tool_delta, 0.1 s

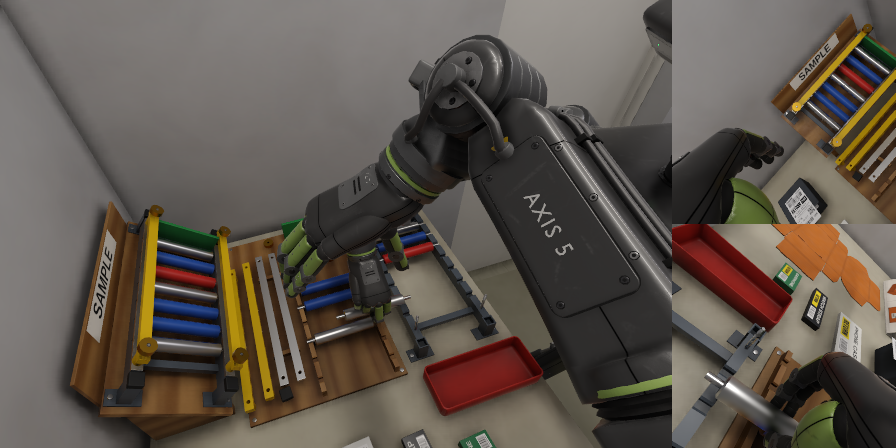R 39 707 464, -5 99 11, 29 12 -95, 19, tips 15 29 124, 24 63 126, 6 63 126, -10 41 57, -21 40 52. L -7 322 265, 0 100 0, 100 0 3, 96, tips 15 12 123, 21 -106 124, 4 -106 125, -13 -107 122, -28 -104 102. Base. Camera 782, -5 70 72, 100 6 0

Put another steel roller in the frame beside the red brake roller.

R545469502500501500485t502523493i499487496m500490495r500501498l500500500 L500500500
